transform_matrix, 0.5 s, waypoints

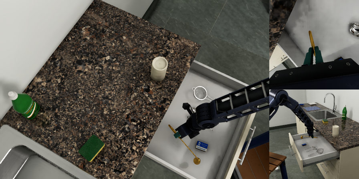R 384 728 77, -2 39 -92, 27 -88 -38, 9. Camera 197 982 1234, 36 -10 -93, -28 -96 0
matrix: 0.963 0.268 -0.024 0.384 0.256 -0.884 0.392 0.728 0.084 -0.383 -0.920 0.077; gripper: 0.009

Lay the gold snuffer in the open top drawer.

matrix: 0.963 0.269 -0.023 0.382 0.256 -0.883 0.395 0.730 0.086 -0.386 -0.919 0.021; gripper: 0.000
